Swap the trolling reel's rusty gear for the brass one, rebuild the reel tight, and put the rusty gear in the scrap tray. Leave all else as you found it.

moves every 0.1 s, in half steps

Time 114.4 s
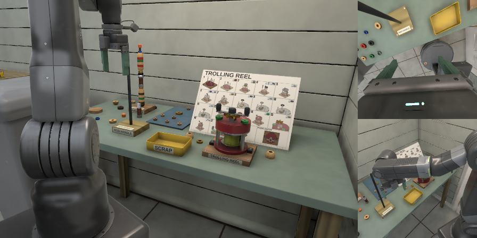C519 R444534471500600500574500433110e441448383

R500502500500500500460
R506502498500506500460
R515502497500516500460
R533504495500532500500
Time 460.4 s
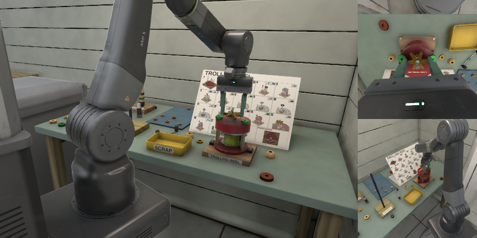C519 R546565450500600500410500543054e483452409

hold
R499500498
R499500498500500500500
hold
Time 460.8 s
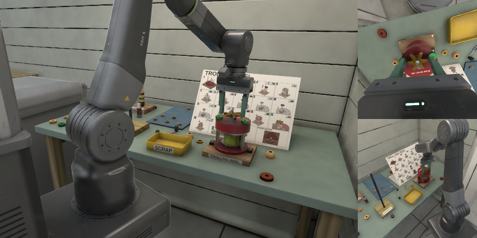C519 R546565450500600500415500553064e483452409

R500502500
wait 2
R500502500500452500500
R500502500500404500500
R500502500500388500500
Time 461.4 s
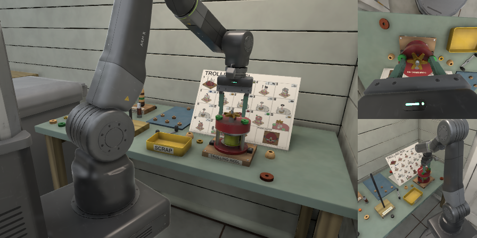C519 R546565450500600500405500530064e483452409

R499502498500386500500
R499502498500386500500
R500500500500386500500
R500500500500386500500
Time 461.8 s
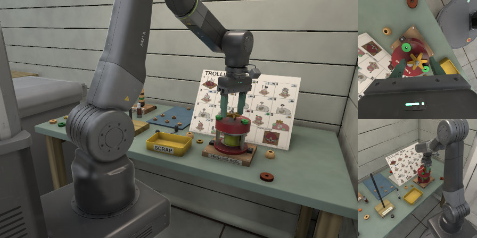C519 R546565450500600500421500439064e483452409

R497502499500386500500
R497502499500386500500
R500502500500386500500
R500502500500386500500
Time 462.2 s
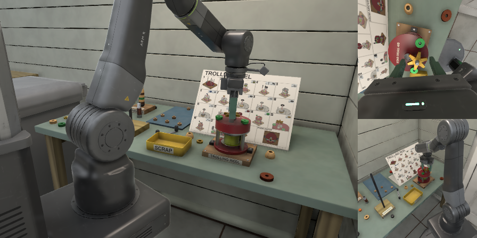C519 R546565450500600500484500401064e483452409

R500502500500386500500
R499502498500386500500
R499502498500386500500
R500500500500386500500
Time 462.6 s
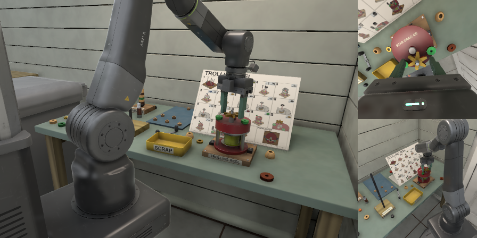C519 R546565450500600500572500431064e483452409

R500500500500386500500
R500502500499386498500
R499502498499386498500
R499502498500386500500
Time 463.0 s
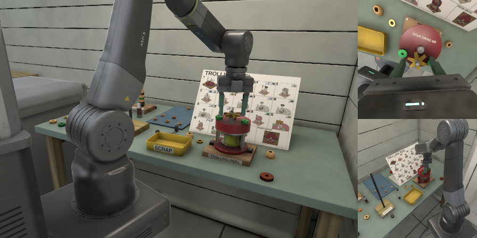C519 R546565450500600500600500509064e483452409

R500502500500386500500
R500502500500386500500
R500502500500392500460
R499502498500430500460
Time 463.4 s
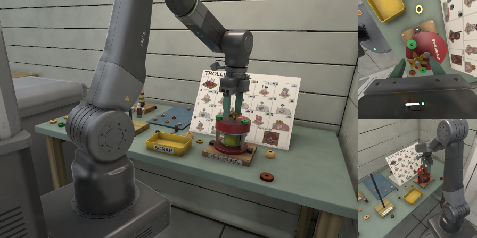C519 R546565450500600500559500581064e483452409

R499502498500470500460
R498500501500490500460
R497500499500502500490
R497500499500546500490
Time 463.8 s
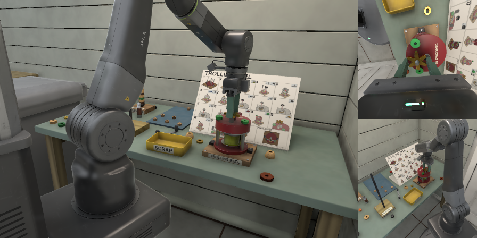C519 R546565450500600500548500588049e483452409

R497502499500592500490
R497502499500612500500
R497502499500616500500
R497502499500618500500
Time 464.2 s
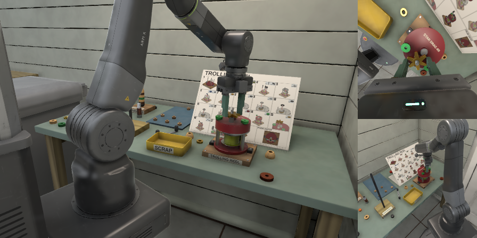C519 R546565450500600500595500531049e483452409

R497502499500618500500
R497502499500618500500
R498502501500618500500
R498502501500618500500
